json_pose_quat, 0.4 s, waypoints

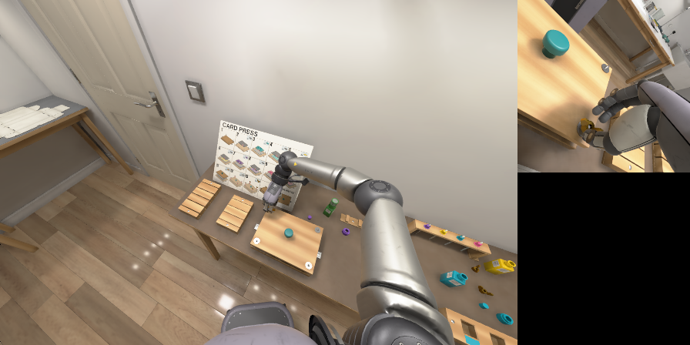R 474 -93 883, 0 0 -100, -73 68 0, 19, tips 13 23 104, 20 55 105, 5 55 105, -8 34 55. Base. Head -5 49. Camera 129 -9 1493, 66 -6 -75, -9 -100 0
{"arm": {"position": [0.474, -0.093, 0.883], "rotation": [0.002, -0.398, 0.917, -0.001], "gripper": 0.019, "thumb": [0.013, 0.023, 0.104], "index": [0.020, 0.055, 0.105], "middle": [0.005, 0.055, 0.105], "ring": [-0.008, 0.034, 0.055]}, "base": [0.000, 0.000, 0.000], "head": [-0.088, 0.850]}

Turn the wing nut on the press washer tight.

{"arm": {"position": [0.477, -0.094, 0.889], "rotation": [0.001, -0.830, 0.558, -0.001], "gripper": 0.020, "thumb": [0.013, 0.024, 0.105], "index": [0.020, 0.056, 0.105]}}
